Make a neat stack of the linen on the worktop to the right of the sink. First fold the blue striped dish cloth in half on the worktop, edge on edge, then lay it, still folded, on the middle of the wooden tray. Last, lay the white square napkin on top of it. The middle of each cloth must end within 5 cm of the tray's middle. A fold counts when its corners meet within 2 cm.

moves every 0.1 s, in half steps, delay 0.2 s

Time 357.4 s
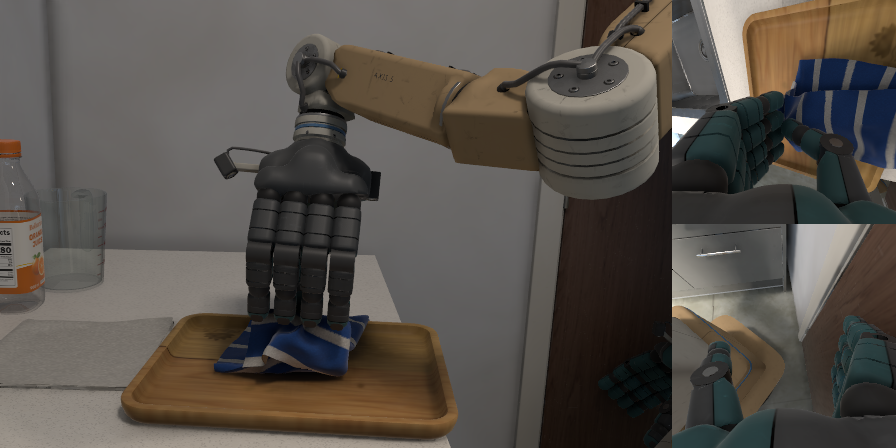C511 R651652565434575504509503600156t500404681i543593684m514593684r486593684l457593684e722537520 L490557432493592462505538592000t500509677i543489682m514489682r486489682l457489682e552503399

hold
hold
hold
hold
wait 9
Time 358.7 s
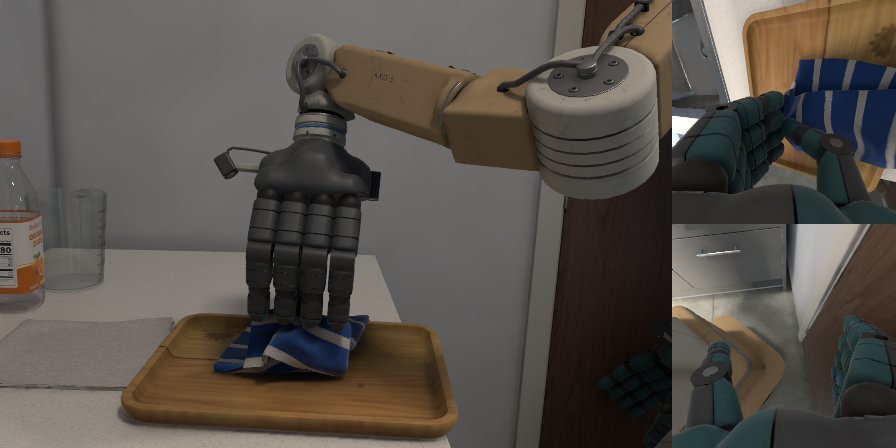C511 R651652565434575504509503600156t500404681i543593684m514593684r486593684l457593684e722537520 L490557432493592462505538592000t500509677i543489682m514489682r486489682l457489682e552503399

hold
hold
hold
hold
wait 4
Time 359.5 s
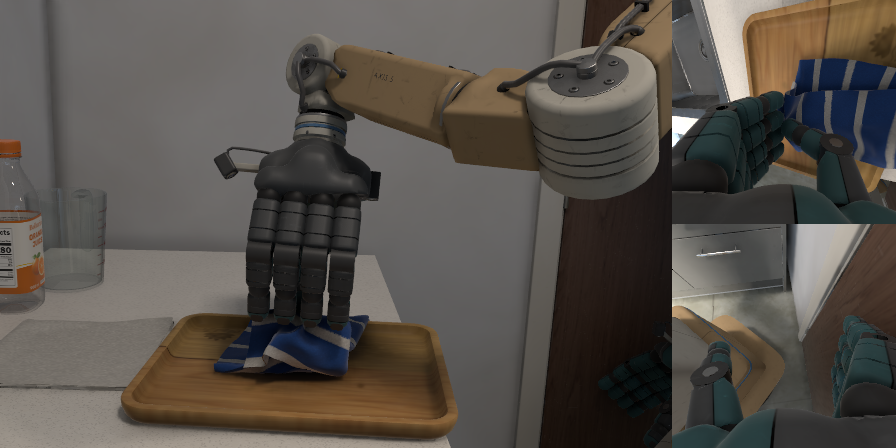C511 R651652565434575504509503600156t500404681i543593684m514593684r486593684l457593684e722537520 L490557432493592462505538592000t500509677i543489682m514489682r486489682l457489682e552503399

hold
hold
hold
hold
hold
hold
hold
hold
hold
hold
Ll500505498
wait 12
L504504501504500499500
L502512502510500499500
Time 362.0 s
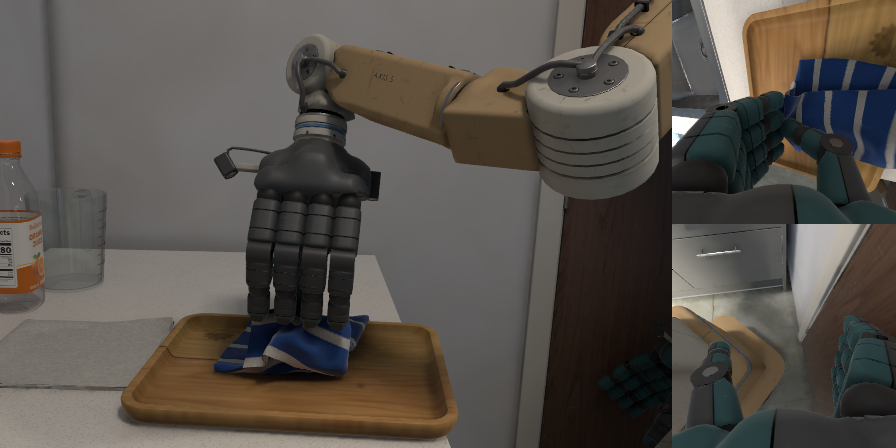C511 R651652565434575504509503600156t500404681i543593684m514593684r486593684l457593684e722537520 L490557432493592462505538592000t500509677i543489682m514489682r486489682l457489682e552503399

L502518502514500498500
L502524504518500498500
L501526506520500499500
L501526506518500500500
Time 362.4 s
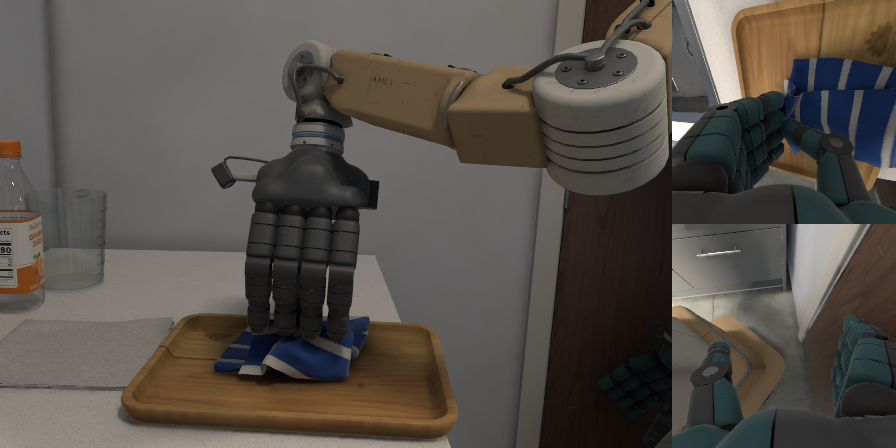C511 R651652565434575504509503600156t500404681i543593684m514593684r486593684l457593684e722537520 L490562433495596471505529595000t500509677i543489682m514489682r486489682l457489682e553501395

L503520506514500498500
L502512504510500499500
hold
hold
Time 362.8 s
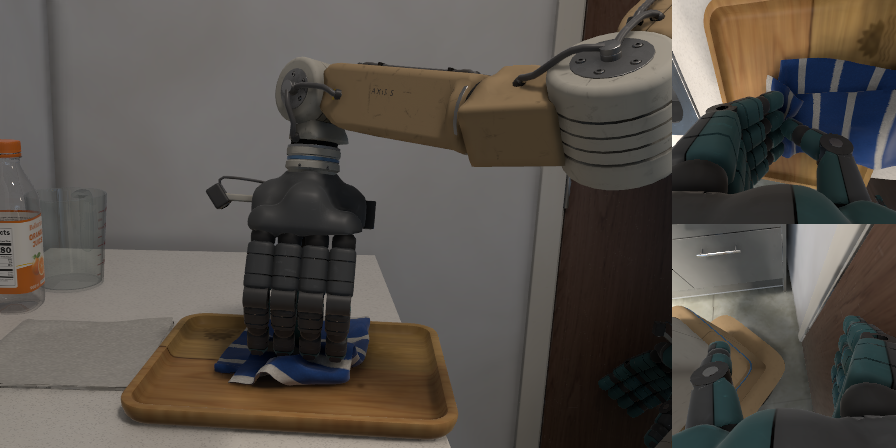C511 R651652565434575504509503600156t500404681i543593684m514593684r486593684l457593684e722537520 L490567434496598481505519598000t500509677i543489682m514489682r486489682l457489682e555500393

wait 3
Lt500497499i500502499m500502499r500502499l500502499
Lt500506502i500497500m500497500r500497500l500497500
Lt500511504i500494501m500494501r500494501l500494501
Lt500512504m500494501r500494501
hold
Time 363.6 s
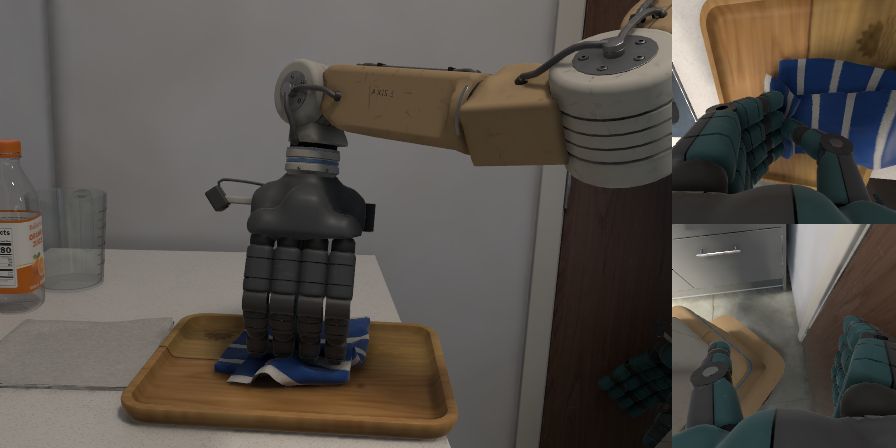C511 R651652565434575504509503600156t500404681i543593684m514593684r486593684l457593684e722537520 L490567434496598482505518598000t500510677i543488682m514488682r486488682l457488682e555500392

Lt500507501i500497500m500497500r500497500l500497500
Lt500507500i500494500m500494500r500494500l500494500
Lt500506500
hold
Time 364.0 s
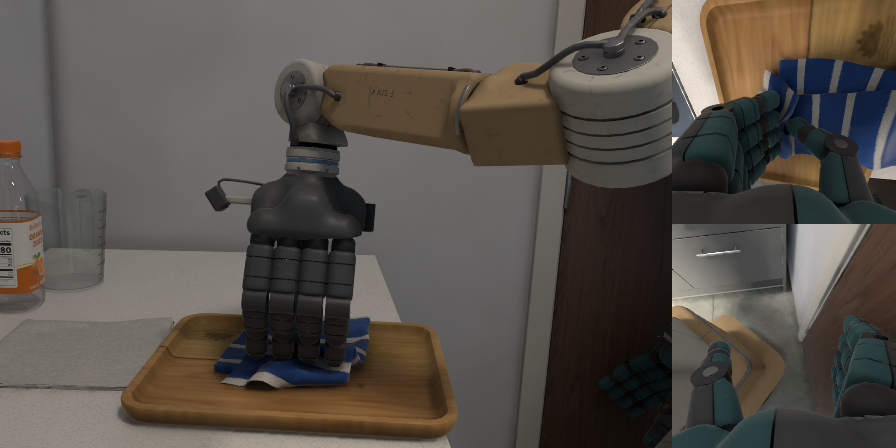C511 R651652565434575504509503600156t500404681i543593684m514593684r486593684l457593684e722537520 L490567434496598482505518598012t500520680i543482683m514482683r486482683l457482683e555500392

hold
hold
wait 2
L504484499500500502500t500501500i500499500m500499500r500499500l500499500
L504468501501502506500t500503500i500497500m500497500r500497500l500497500
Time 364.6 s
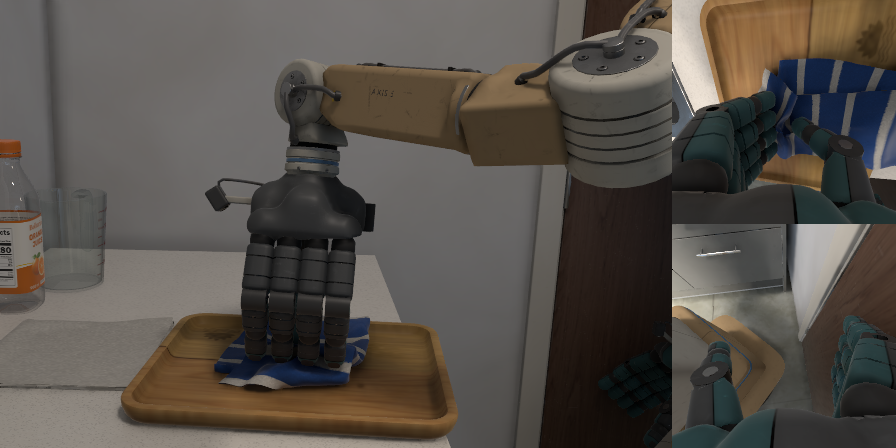C511 R651652565434575504509503600156t500404681i543593684m514593684r486593684l457593684e722537520 L490567434496598482505518598022t500525680i543478683m514478683r486478683l457478683e555500392

L504452503499502508500t500504500
L505446507499500508500t500503500
L506454515497500506500t500505500i500496500m500496500r500496500l500496500
L507468525494500503500t500503500i500497500m500497500r500497500l500497500
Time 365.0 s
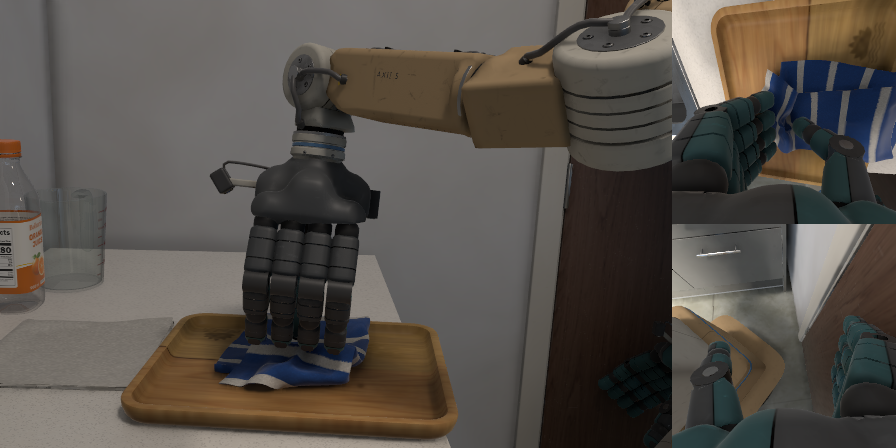C511 R651652565434575504509503600156t500404681i543593684m514593684r486593684l457593684e722537520 L490560435491598482505519598027t500528680i543475683m514475683r486475683l457475683e554493388

L506482533492500501500t500506500i500494500m500494500r500494500l500494500
L507492537492500501500t500503500i500498500m500498500r500498500l500498500
L509496539490500501500t500506500i500494500m500494500r500494500l500494500
L509496539492500501500t500503500i500498500m500498500r500498500l500498500
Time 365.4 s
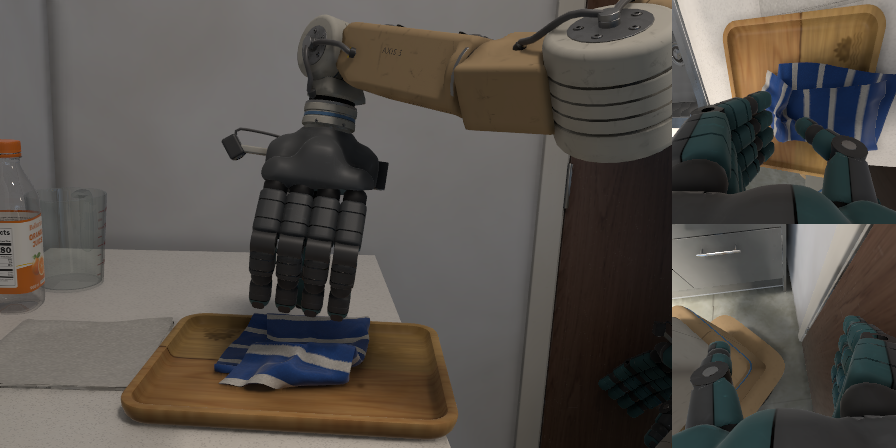C511 R651652565434575504509503600156t500404681i543593684m514593684r486593684l457593684e722537520 L491555441488597477505523597036t500532680i543471683m514471683r486471683l457471683e552499395

L509494539496500502500t500507500i500493500m500493500r500493500l500493500
L511494537502502504500t500502500i500498500m500498500r500498500l500498500
L511494535505502505500t500507500i500493500m500493500r500493500l500493500
L509496535507502505500t500503500i500498500m500498500r500498500l500498500
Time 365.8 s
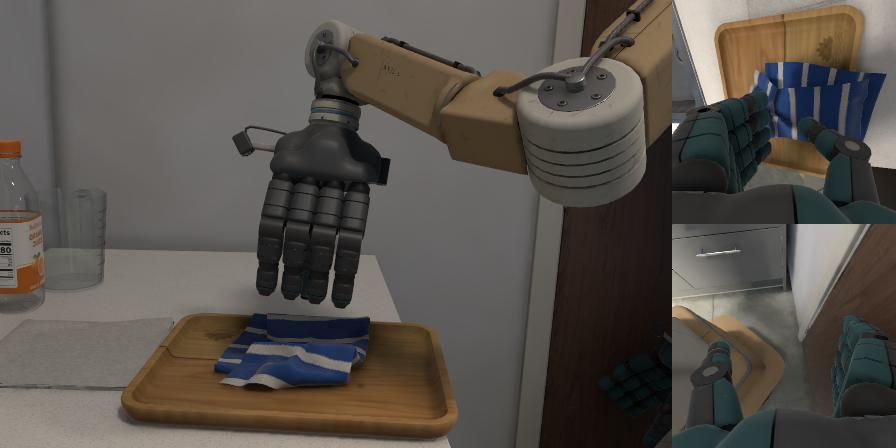C511 R651652565434575504509503600156t500404681i543593684m514593684r486593684l457593684e722537520 L492554450487596474505527596045t500537681i543466684m514466684r486466684l457466684e551507404

L509496537507504505500t500508500i500493500m500493500r500493500l500493500
L509494539507504505500t500503500i500499500m500499500r500499500l500499500
L509494537507502505500t500507500i500494500m500494500r500494500l500494500
L509494535506502503500t500503500i500498500m500498500r500498500l500498500
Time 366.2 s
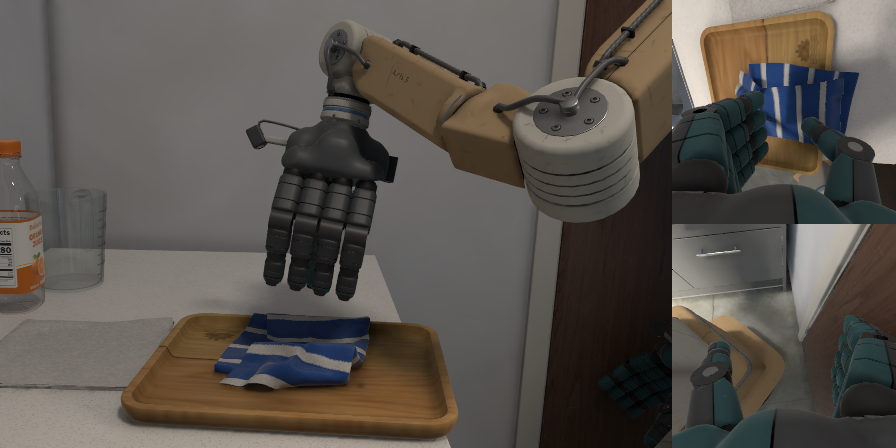C511 R651652565434575504509503600156t500404681i543593684m514593684r486593684l457593684e722537520 L494554458483596479506523597055t500541681i543461684m514461684r486461684l457461684e553511409

L508496527504502503500t500507500i500494500m500494500r500494500l500494500
L504496518504502503500
L505496509
L504496501
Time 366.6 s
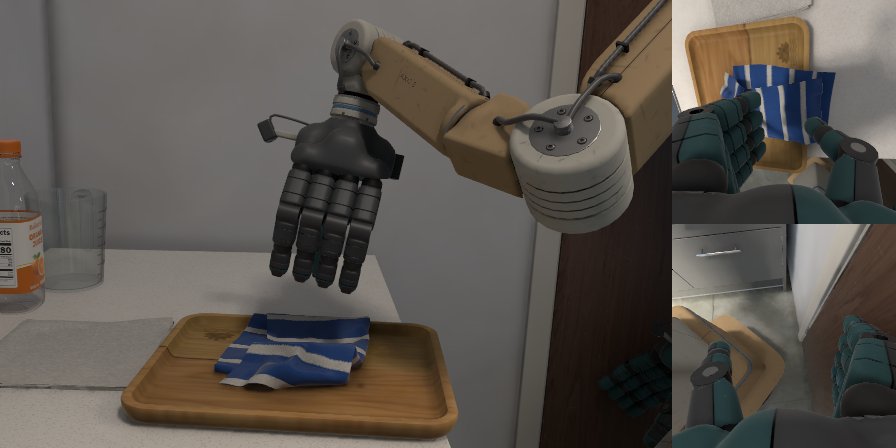C511 R651652565434575504509503600156t500404681i543593684m514593684r486593684l457593684e722537520 L495554465480596483507519598064t500546681i543456684m514456684r486456684l457456684e553514412

hold
hold
L500500502494508503500
L498504502489518505500
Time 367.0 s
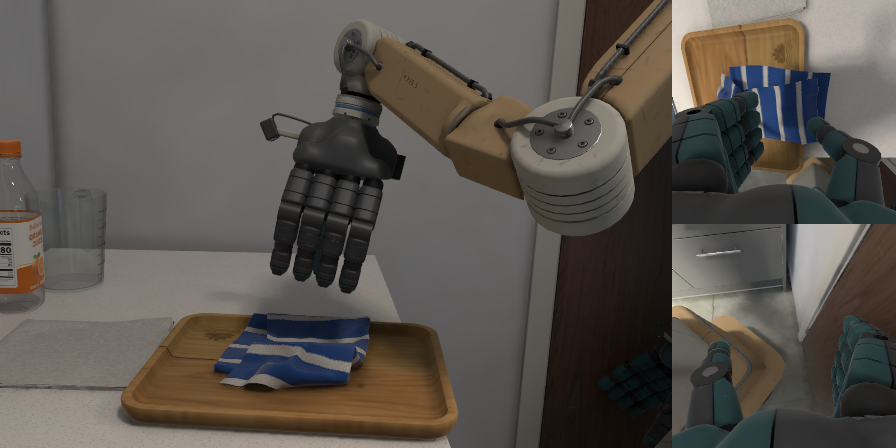C511 R651652565434575504509503600156t500404681i543593684m514593684r486593684l457593684e722537520 L495554465479597484507518598069t500549681i543454684m514454684r486454684l457454684e554514412

L497508504483528510500
L493512505479536513500
L493516505475538513500
L493520505475534511500
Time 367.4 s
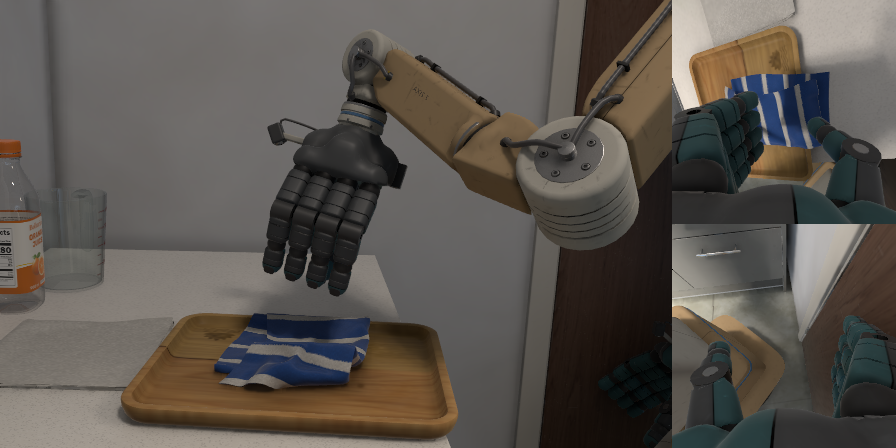C511 R651652565434575504509503600156t500404681i543593684m514593684r486593684l457593684e722537520 L493556466470593478525530592069t500549681i543454684m514454684r486454684l457454684e558521417

L495528505481524508500
L498532502489514505500
L502526500495508505500
L502516500
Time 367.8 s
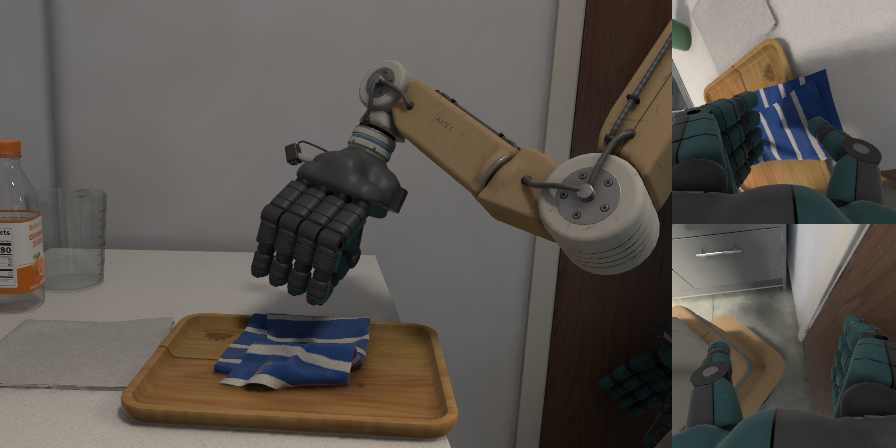C511 R651652565434575504509503600156t500404681i543593684m514593684r486593684l457593684e722537520 L491562467460587472540544580069t500549681i543454684m514454684r486454684l457454684e567529424

L502506500
hold
hold
hold
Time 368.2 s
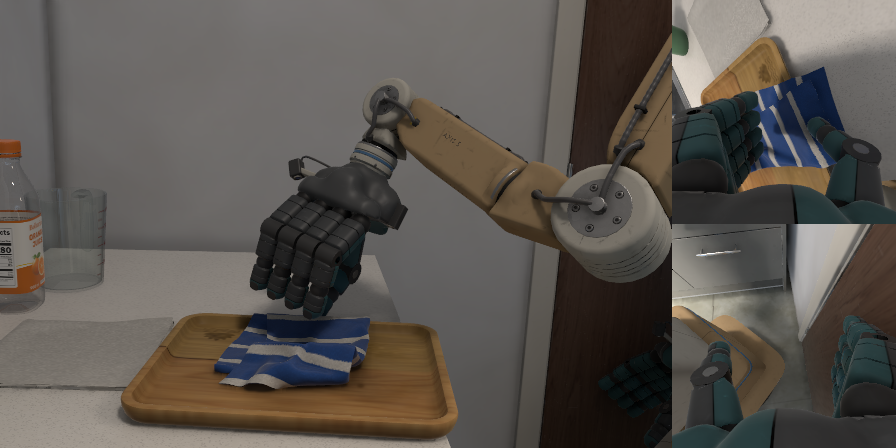C511 R651652565434575504509503600156t500404681i543593684m514593684r486593684l457593684e722537520 L491565467458587472541545579069t500549681i543454684m514454684r486454684l457454684e569530424

L504500501
L504504501
L502506500
L502506500
L502506500
L504506499
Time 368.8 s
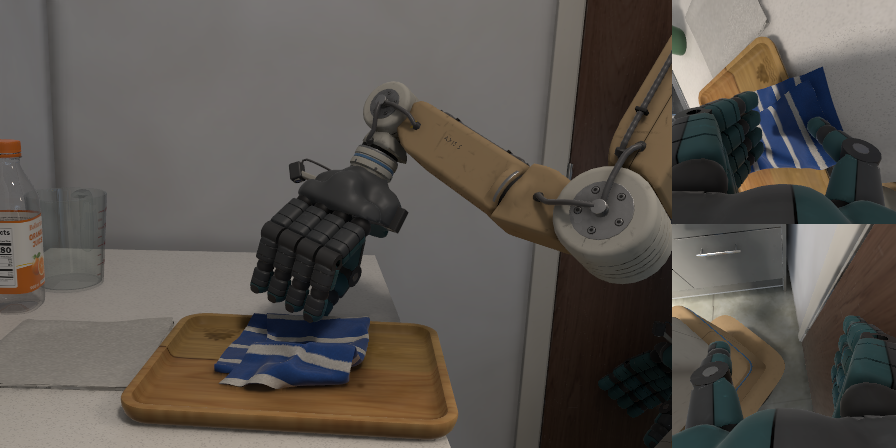C511 R651652565434575504509503600156t500404681i543593684m514593684r486593684l457593684e722537520 L491567467458587473541545579069t500549681i543454684m514454684r486454684l457454684e570531425

L504506499
L504508499
L502496500
hold
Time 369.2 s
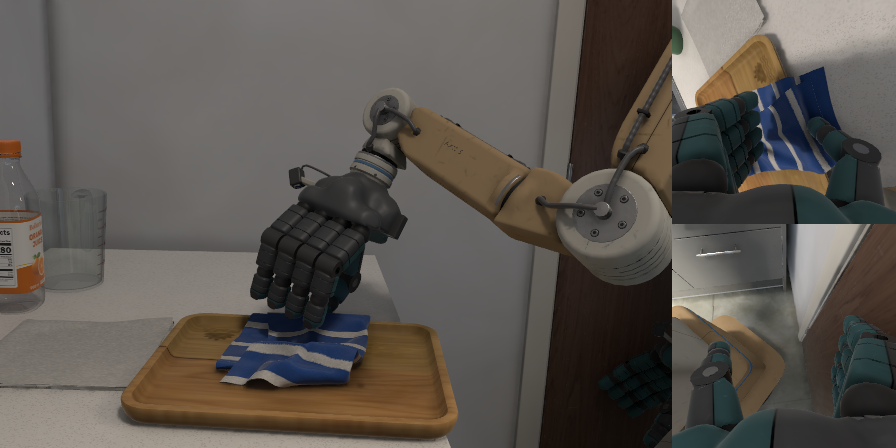C511 R651652565434575504509503600156t500404681i543593684m514593684r486593684l457593684e722537520 L491568467458587473541545580069t500549680i543454684m514454684r486454684l457454684e571531425

hold
hold
hold
hold
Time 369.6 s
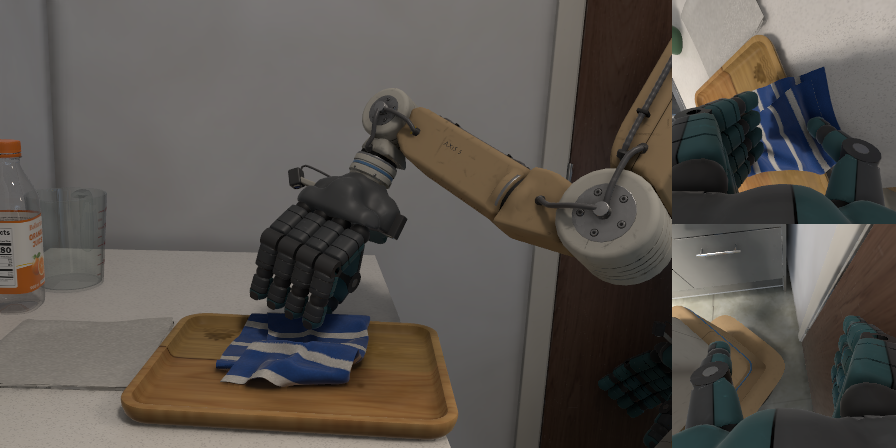C511 R651652565434575504509503600156t500404681i543593684m514593684r486593684l457593684e722537520 L491568467458587473541545580069t500549680i543454684m514454684r486454684l457454684e571531425

L503498508
L505500520
L504498532
L503498540t500502500
L504498544
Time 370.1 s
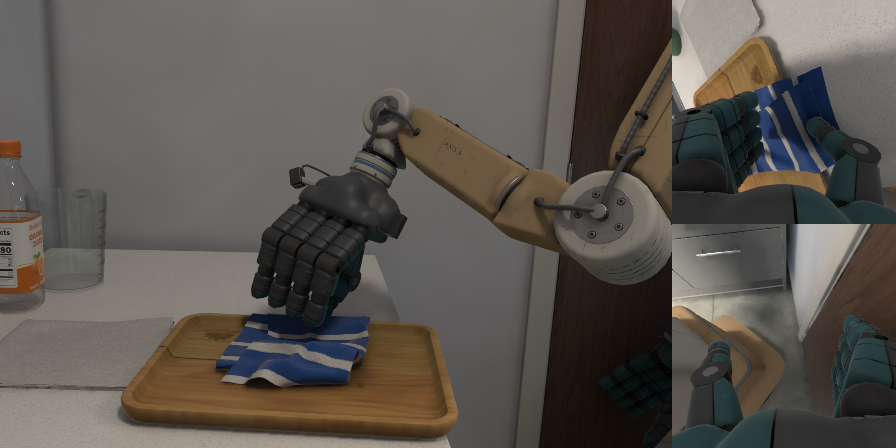C511 R651652565434575504509503600156t500404681i543593684m514593684r486593684l457593684e722537520 L491569471458587473541545580068t500548680i543454684m514454684r486454684l457454684e571532429

L506498546t500503500
L506498544
L506498544
L506498544t500504500
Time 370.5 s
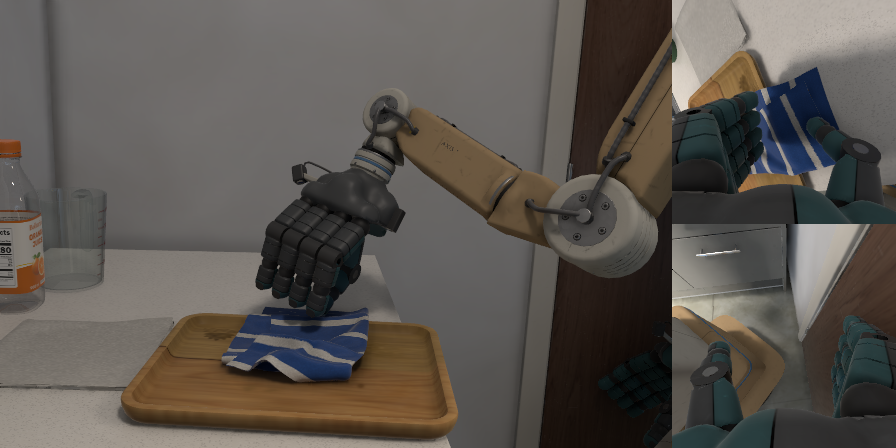C511 R651652566434575504509503600156t500404681i543593684m514593684r486593684l457593684e722537520 L491569480458587473541545580068t500548680i543454684m514454684r486454684l457454684e572534440

L504498544
L503498542
L503498542
L503498542
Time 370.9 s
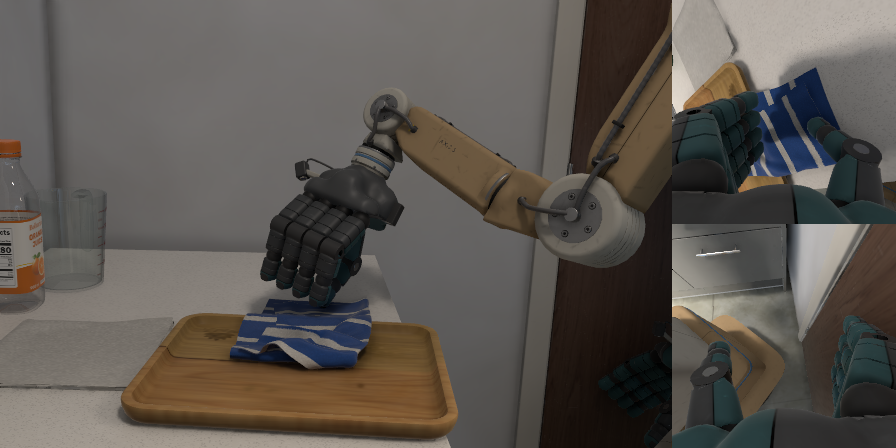C511 R651652565434575504509503600156t500404681i543593684m514593684r486593684l457593684e722537520 L492569490458587472541545579069t500549680i543454684m514454684r486454684l457454684e573534450

L503498542
L504498544
L503498540
L504498530
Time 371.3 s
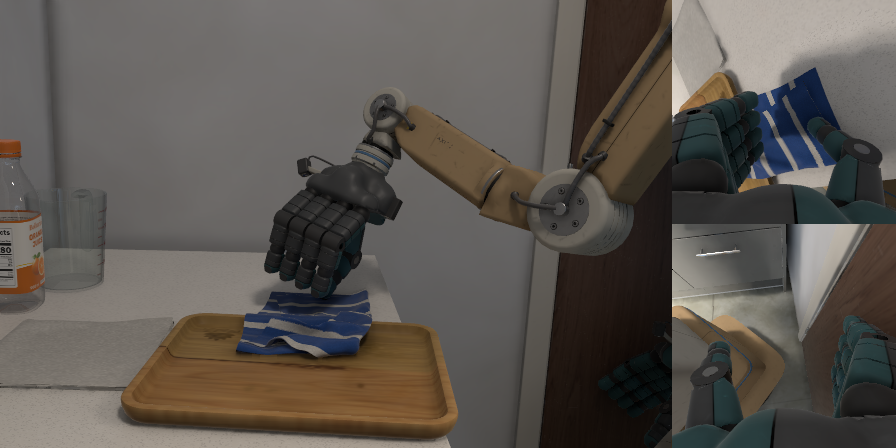C511 R651652566434575504509503600156t500404681i543593684m514593684r486593684l457593684e722537520 L492568500458587472541545579070t500550680i543454684m514454684r486454684l457454684e573533459

L503498520
hold
hold
hold
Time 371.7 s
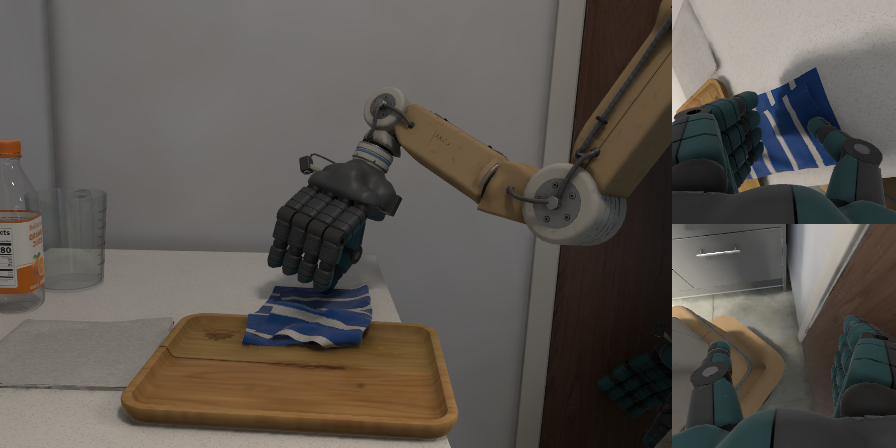C511 R651652566434575504509503600156t500404681i543593684m514593684r486593684l457593684e722537520 L493568505458587472541545579070t500550680i543454684m514454684r486454684l457454684e573532464

hold
L501498504t500502501
L501498510
L502498516
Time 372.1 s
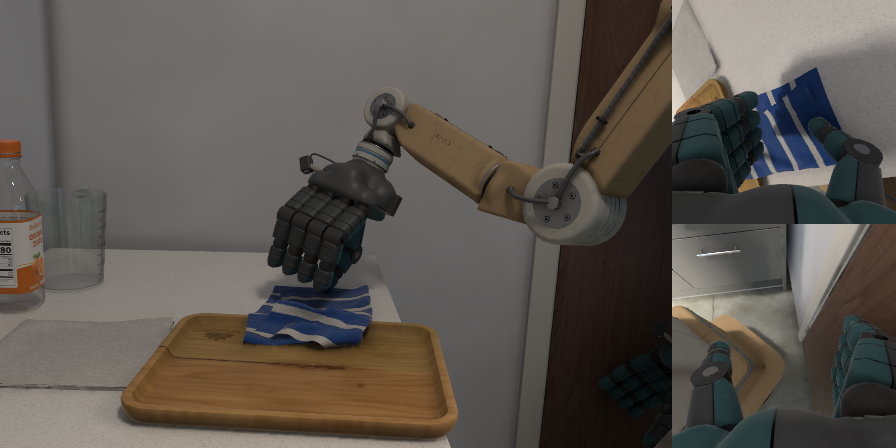C511 R651652565434575504509503600156t500404681i543593684m514593684r486593684l457593684e722537520 L493568505458587473541545579070t500550680i543454684m514454684r486454684l457454684e573532464

L501500522
L501500524
L501498524
L503498522
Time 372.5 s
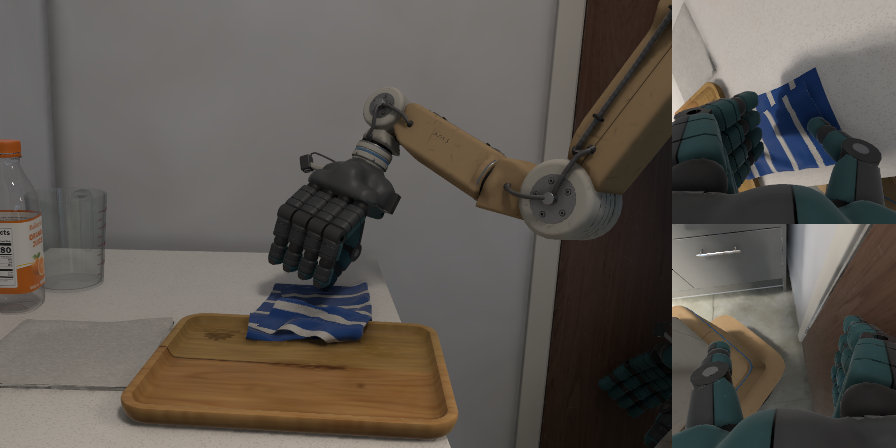C511 R651652566434575504509503600156t500404681i543593684m514593684r486593684l457593684e722537520 L493568510458587473541545579069t500549681i543454684m514454684r486454684l457454684e573531468

L501498522
L502500516
L501500510
hold
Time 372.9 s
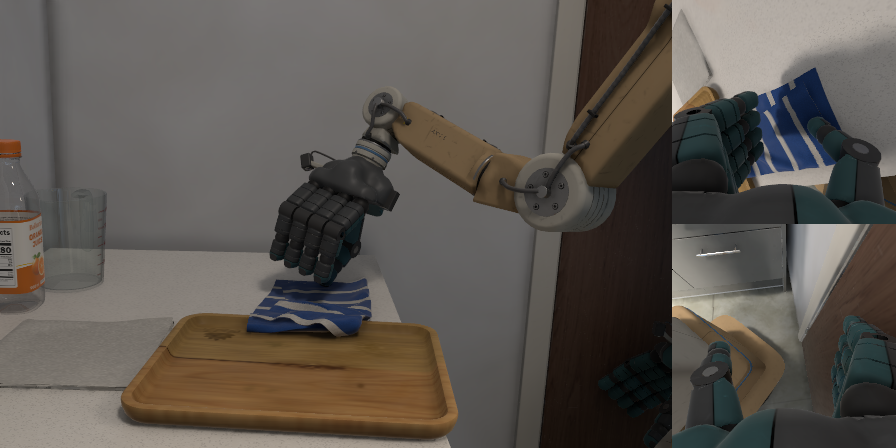C511 R651652566434575504509503600156t500404681i543593684m514593684r486593684l457593684e722537520 L493568515458587472541545579069t500549681i543454684m514454684r486454684l457454684e573529472

hold
Lt500503500
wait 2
L501498506
L500498514t500503499
L499498522
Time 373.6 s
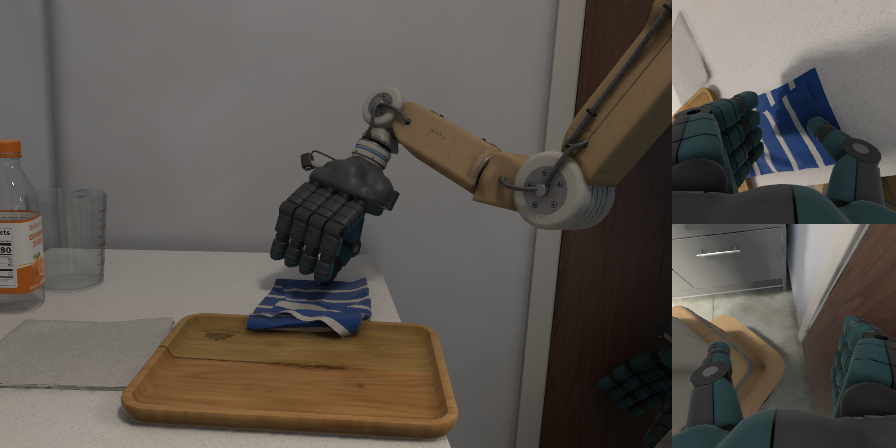C511 R651652565434575504509503600156t500404681i543593684m514593684r486593684l457593684e722537520 L493568516458587473541545579069t500549681i543454684m514454684r486454684l457454684e572529473

L500500528
L500498530
L500498530
L500498530
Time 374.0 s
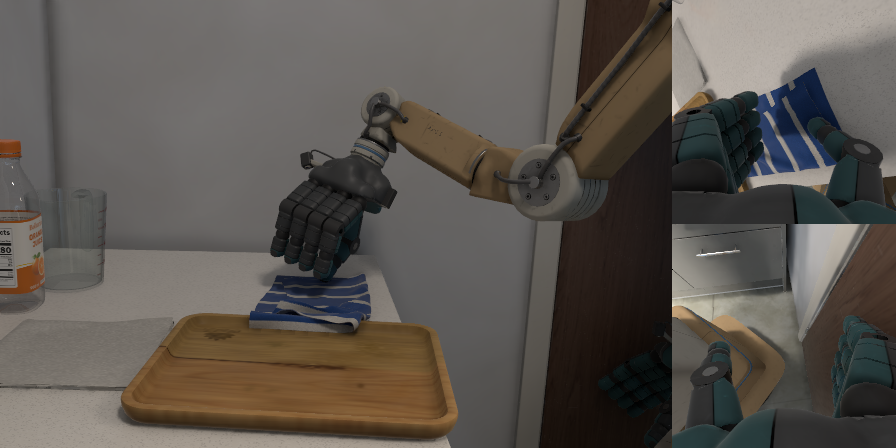C511 R651652566434575504509503600156t500404681i543593684m514593684r486593684l457593684e722537520 L492569522458587472541545579070t500550680i543454684m514454684r486454684l457454684e572527478

L498498531t500502501
L498498531
L498498531
L500498530
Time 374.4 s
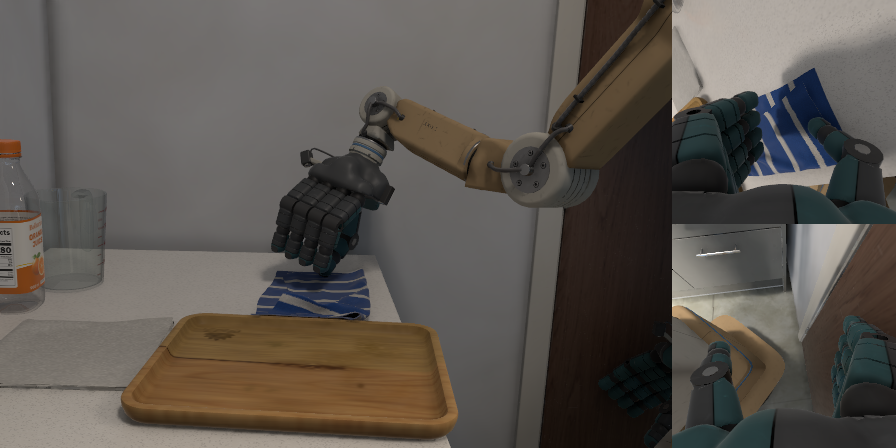C511 R651652566434575504509503600156t500404681i543593684m514593684r486593684l457593684e722537520 L492569529458587472541545579070t500550680i543454684m514454684r486454684l457454684e570523484

L500498530
L500498530
L498498529
L499498520
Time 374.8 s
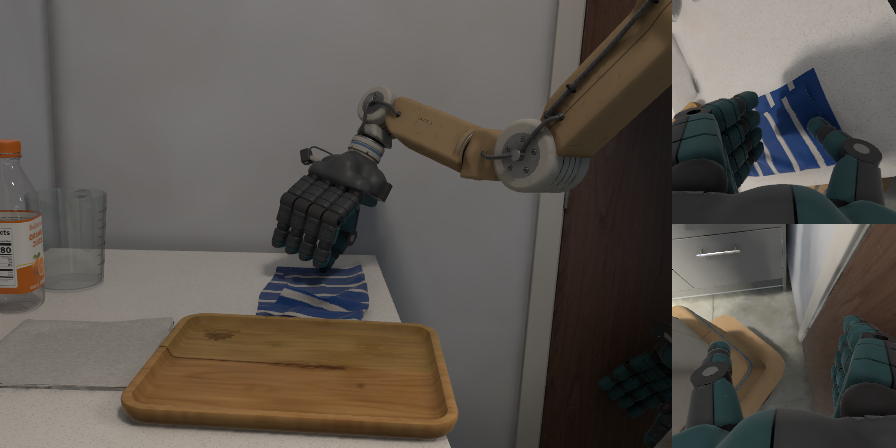C511 R651652566434575504509503600156t500404681i543593684m514593684r486593684l457593684e722537520 L491569537458587472541545579070t500550680i543454684m514454684r486454684l457454684e569519490

L500498512
L501498504
hold
hold
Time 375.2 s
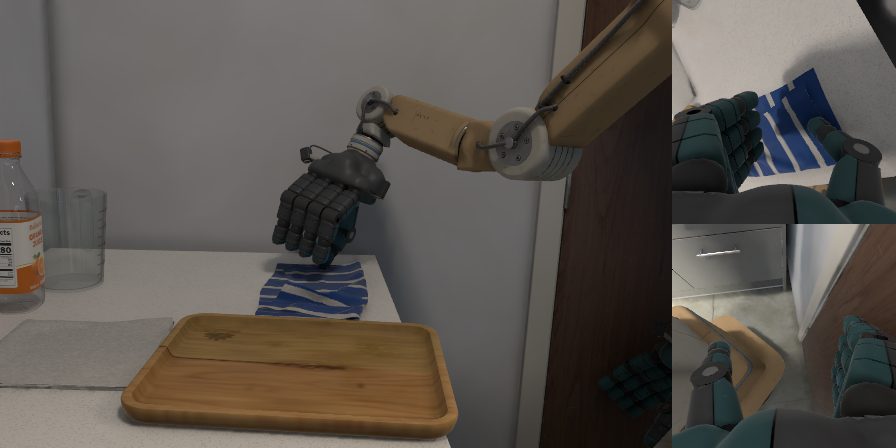C511 R651652566434575504509503600156t500404681i543593684m514593684r486593684l457593684e722537520 L491569541458587472541545579070t500550680i543454684m514454684r486454684l457454684e568516492

L499480496506496497500
L499460494511492493500t500504501i500498500m500498500r500498500l500498500
L497446480519486488500t500502500
L499450462524480483500t500502500i500497500m500497500r500497500l500497500
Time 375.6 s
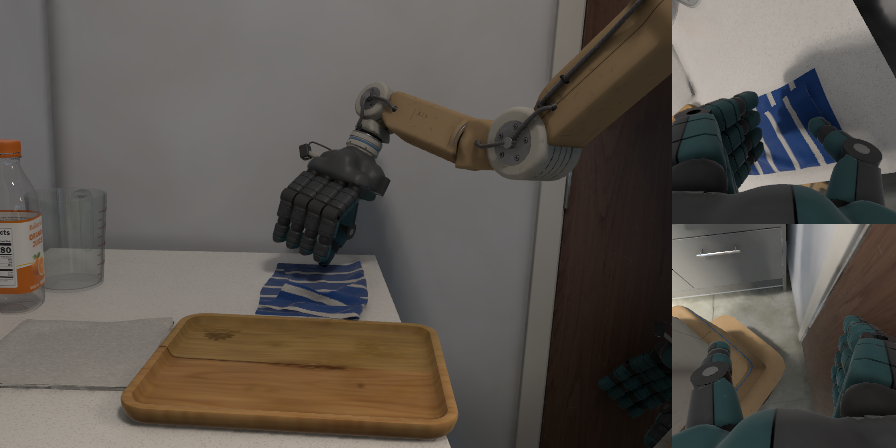C511 R651652566434575504509503600156t500404681i543593684m514593684r486593684l457593684e722537520 L491565541461589475540541582071t500551681i543454684m514454684r486454684l457454684e566516491

L497466446526478483500i500496500m500496500r500496500l500496500
L496484440524478485500t500502500
L498492438524476485500t500503500i500496500m500496500r500496500l500496500
L500492437524476483500
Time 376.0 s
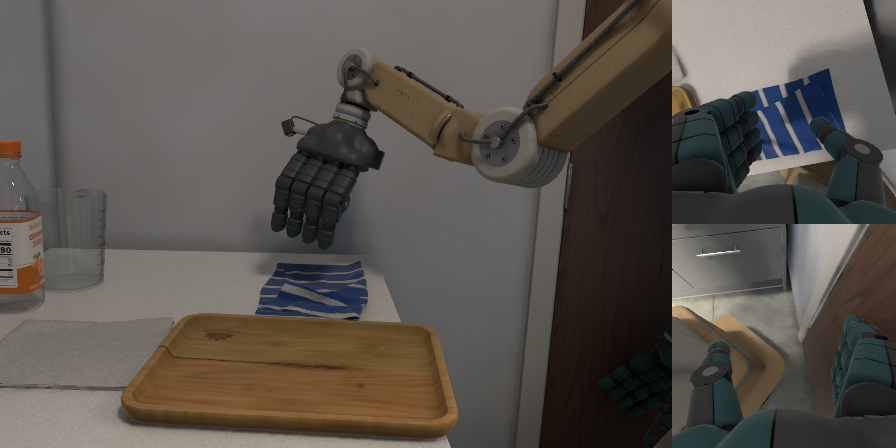C511 R651652566434575504509503600156t500404681i543593684m514593684r486593684l457593684e722537520 L491558531475596487529520593077t500553681i543450683m514450683r486450683l457450683e558518479

L500492437522478483500t500505500i500495500m500495500r500495500l500495500
L501492441520478483500t500503500i500498500m500498500r500498500l500498500
L500494454514482486500t500505500i500496500m500496500r500496500l500496500
L500496470509490489500
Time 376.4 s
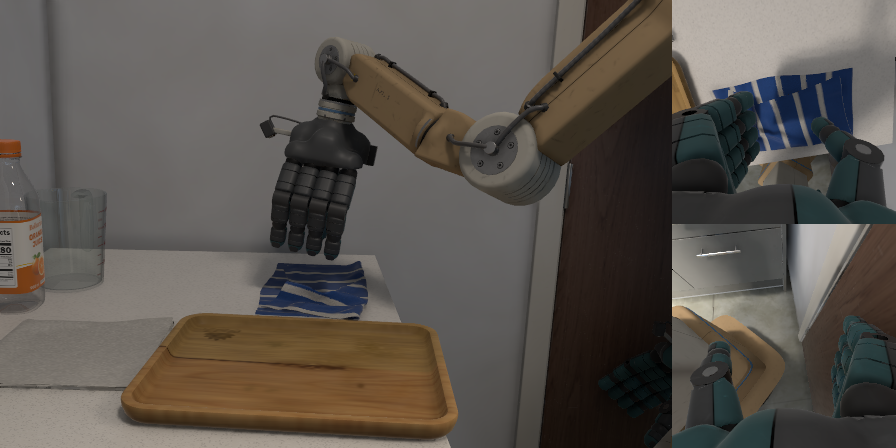C511 R651652565434575504509503600156t500404681i543593684m514593684r486593684l457593684e722537520 L491557519488599501513501599084t500556681i543446683m514446683r486446683l457446683e551519461

L502496486505494493500
L503496496502498498500
hold
hold
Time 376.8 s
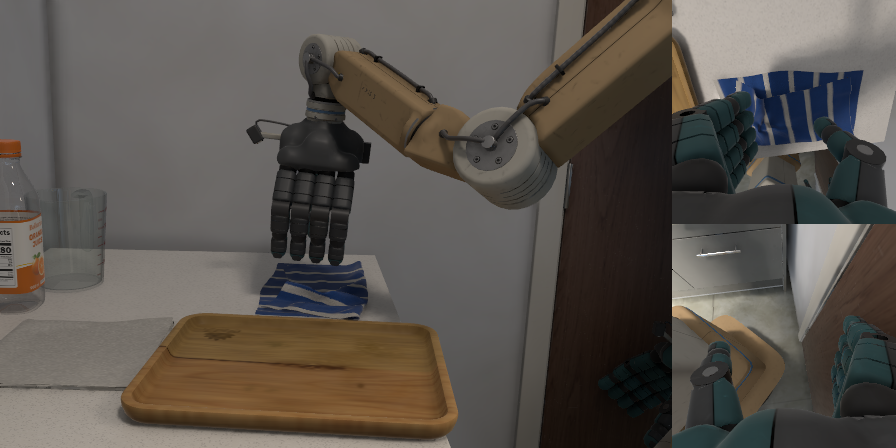C511 R651652565434575504509503600156t500404681i543593684m514593684r486593684l457593684e722537520 L491557515493600505508496600089t500559681i543444683m514444683r486444683l457444683e549518455

L504504487498502498500i500499500m500499500r500499500l500499500
L507516475495506495500t500502500i500497500m500497500r500497500l500497500
L507528463493508493500
L509538459493508491500i500498500m500498500r500498500l500498500
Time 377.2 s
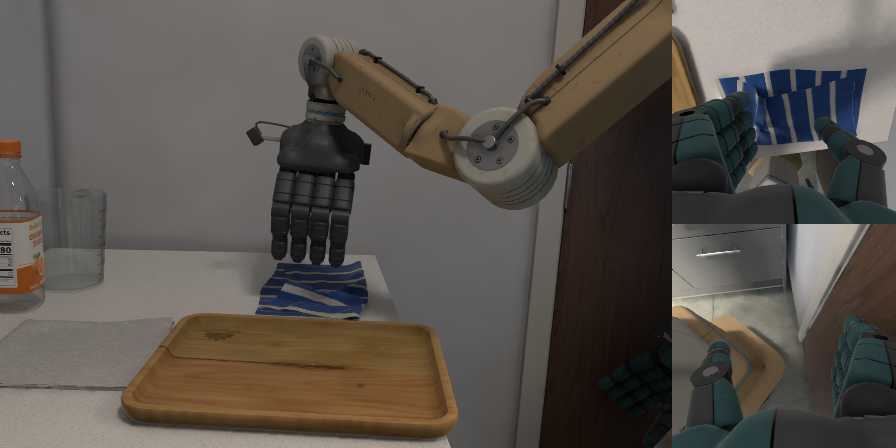C511 R651652565434575504509503600156t500404681i543593684m514593684r486593684l457593684e722537520 L491559512495600503510498599090t500559681i543443683m514443683r486443683l457443683e549518453

L508542469495506493500
L506540485498504496500
L503530496
L504518499
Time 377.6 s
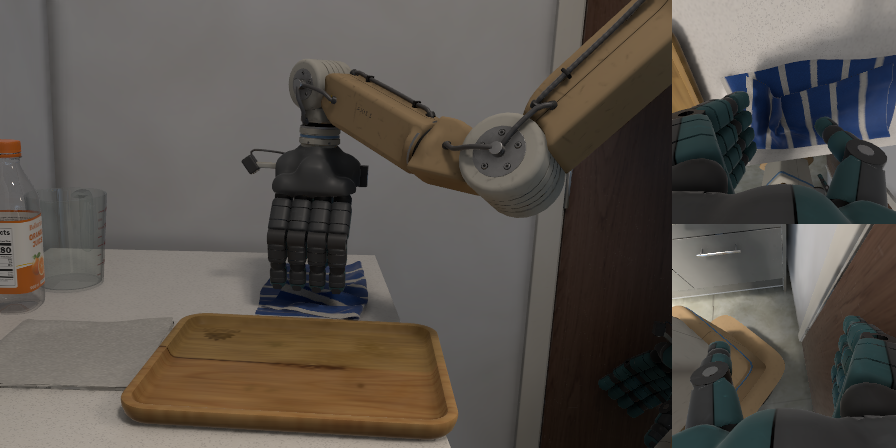C511 R651652565434575504509503600156t500404681i543593684m514593684r486593684l457593684e722537520 L492568506500600499515501599093t500560681i543442683m514442683r486442683l457442683e550519450

L504506499
hold
hold
hold
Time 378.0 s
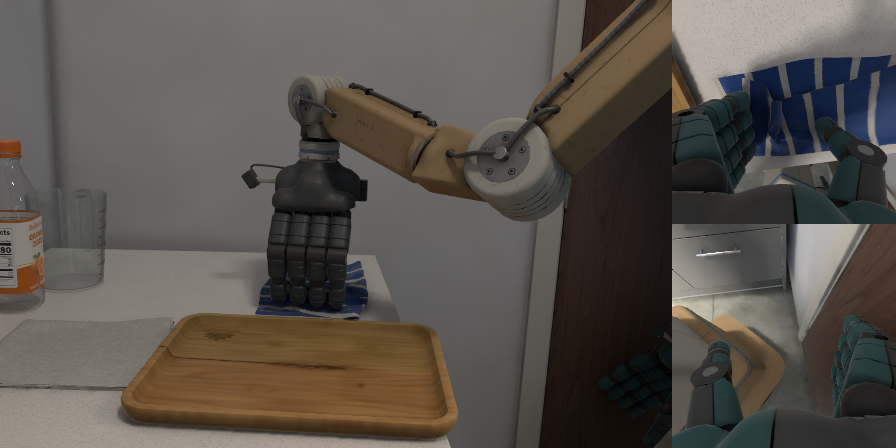C511 R651652565434575504509503600156t500404681i543593684m514593684r486593684l457593684e722537520 L493571505500600499515501599093t500561681i543442683m514442683r486442683l457442683e551520450

L502498500
L502502500
L502506500
L502508500
L502508500
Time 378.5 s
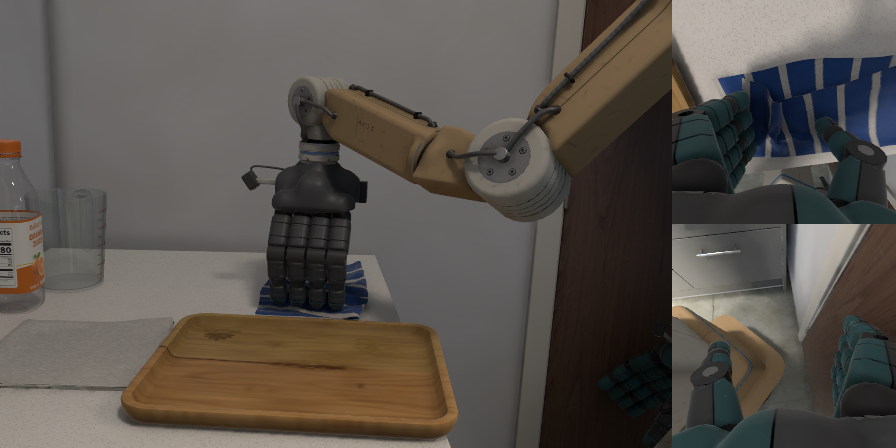C511 R651652565434575504509503600156t500404681i543593684m514593684r486593684l457593684e722537520 L492573505500600499515501599093t500561681i543442683m514442683r486442683l457442683e552520451

L504508499
L504508499
L502496500t500501499
Lt500502499
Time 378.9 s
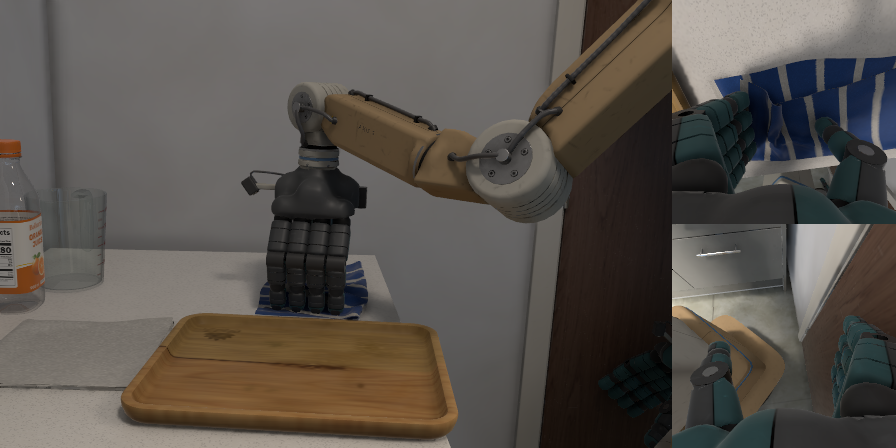C511 R651652565434575504509503600156t500404681i543593684m514593684r486593684l457593684e722537520 L492574506500600500515500599093t500560681i543442683m514442683r486442683l457442683e552521451

L502496500
L504496499t500501500
hold
hold
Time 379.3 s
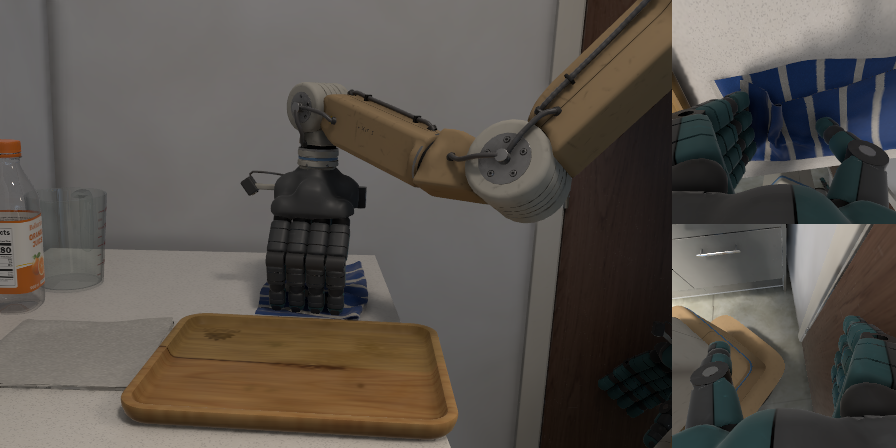C511 R651652566434575504509503600156t500404681i543593684m514593684r486593684l457593684e722537520 L492574506500600499515501599094t500562680i543442683m514442683r486442683l457442683e552521451

hold
L504500499
L504502501t500503500i500497500m500497500r500497500l500497500
L504502503
L503502506t500505500i500495500m500495500r500495500l500495500
L503502506t500507500i500496500m500496500r500495500l500496500
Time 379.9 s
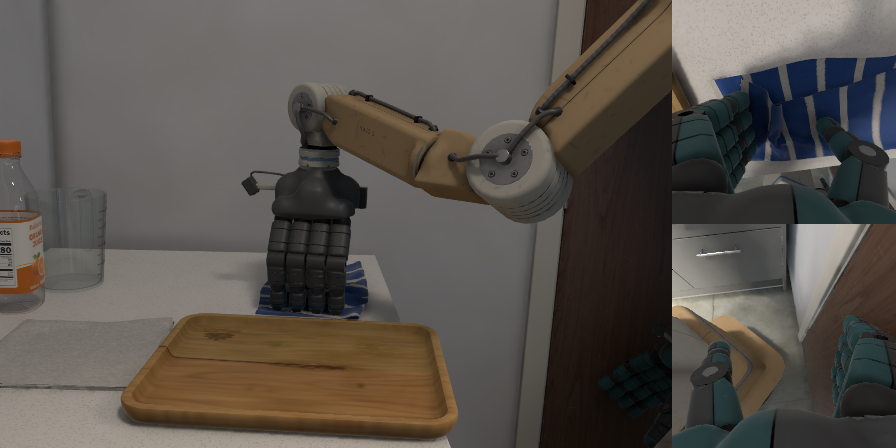C511 R651652565434575504509503600156t500404681i543593684m514593684r486593684l457593684e722537520 L492574506500600499515501599096t500562680i543440684m514440684r486440684l457440684e552521451

Lt500507500i500496500m500496500r500495500l500496500
L504500498t500510500i500495500m500495500r500493500l500494500
L503500494
L503500492t500511500i500495500m500495500r500491500l500492500
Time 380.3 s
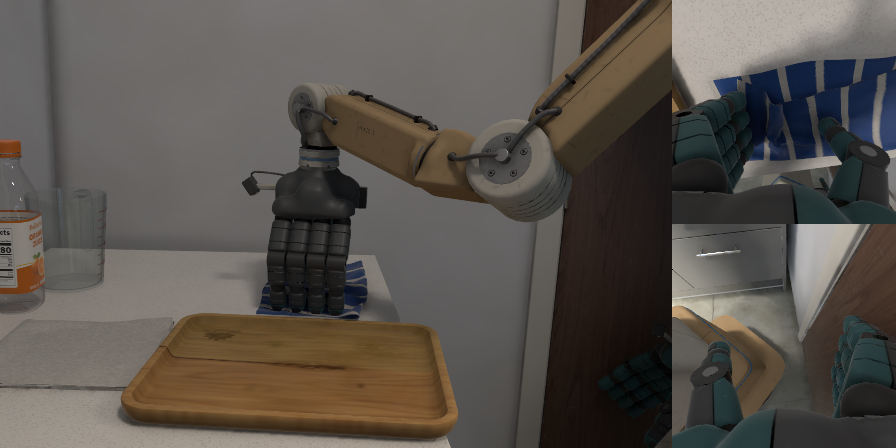C511 R651652565434575504509503600156t500404681i543593684m514593684r486593684l457593684e722537520 L493574507500600500515500599105t500567680i543436684m514436684r486436684l457436684e552521452

L501500494i500496500m500496500r500492500l500493500
L501502494t500510499i500495500m500494500r500490499l500490499
L501500492t500510499i500495500m500493500r500489499l500490499
L503500492t500509499i500496500m500493500r500489499l500490499
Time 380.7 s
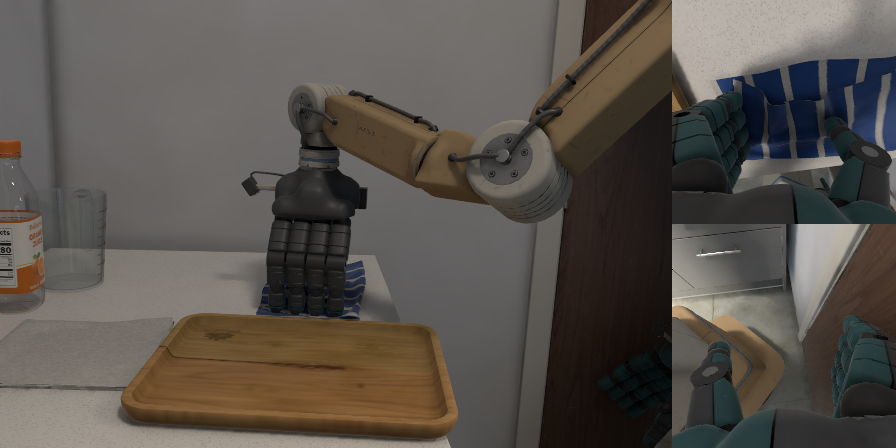C511 R651652565434575504509503600156t500404681i543593684m514593684r486593684l457593684e722537520 L492574506500600499515501599120t500576681i543430684m514430684r486430684l457430684e552521451

L501500492t500510499i500496500m500492500r500488499l500489499
L501500492i500498500m500494500r500490499l500490499
L501502492t500509498i500497500m500493499r500489498l500489498
L503500492t500506499m500495499r500493499
